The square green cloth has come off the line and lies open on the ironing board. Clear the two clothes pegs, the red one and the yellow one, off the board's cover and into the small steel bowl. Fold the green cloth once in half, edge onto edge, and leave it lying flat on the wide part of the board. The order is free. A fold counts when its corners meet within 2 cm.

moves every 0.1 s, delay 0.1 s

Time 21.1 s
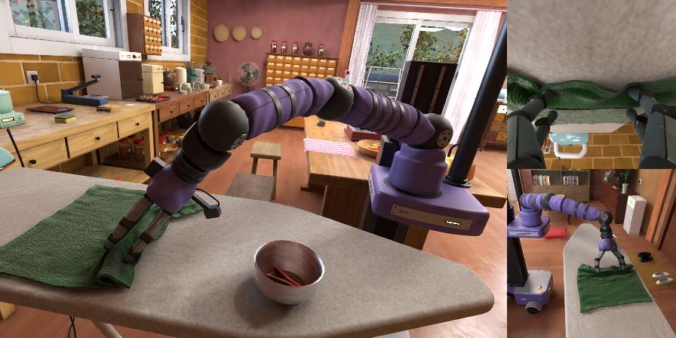C521 R454579356442582506490500401110t518437647i518563647m482563646r482437646e546521413

R526501498499500491500
R527501499500500490500
R526501500499500490500
R523502500499500491500
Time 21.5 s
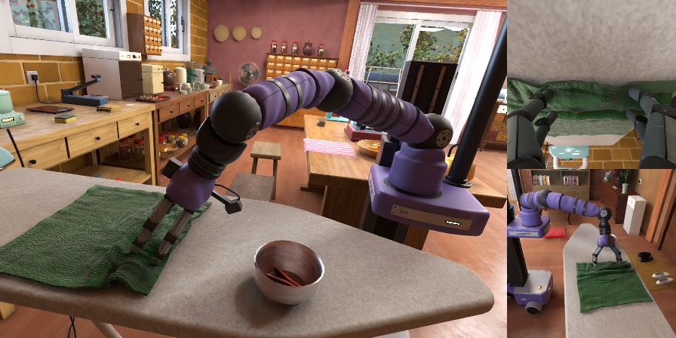C521 R467579355455589504490500400110t519437647i518563647m482563646r482437646e546516418

R520502500499500492500
R514501500500500494500
R509501500
R505501500500500498500i500499500
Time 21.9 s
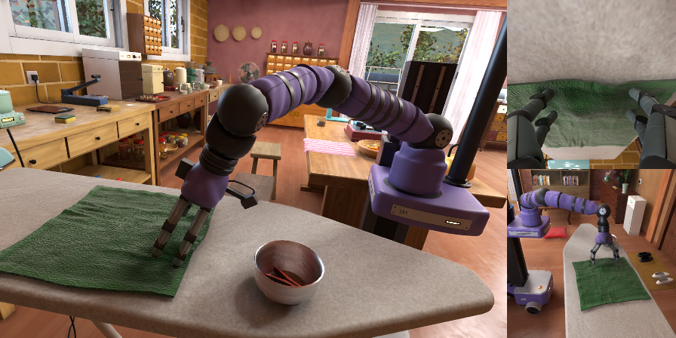C521 R473579355462592504490500400110t519437647i518563647m482563646r482437646e546515420

hold
hold
hold
R504501500
R509501501500501499500
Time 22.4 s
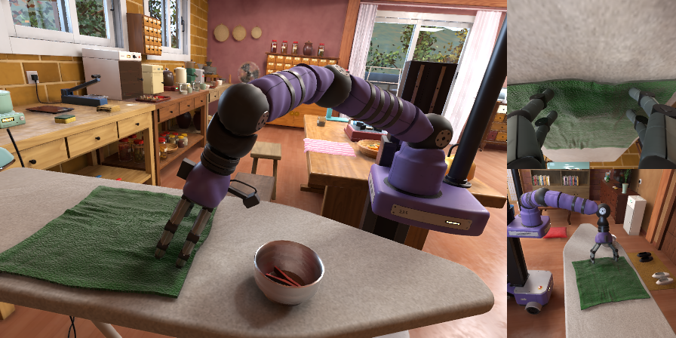C521 R474579355463593504490500400110t519437647i518564646m482563646r482437646e546514420

R517501503499501497500
R524501504499501495500i500498500
R530501505500501494500
R533501505499502493500
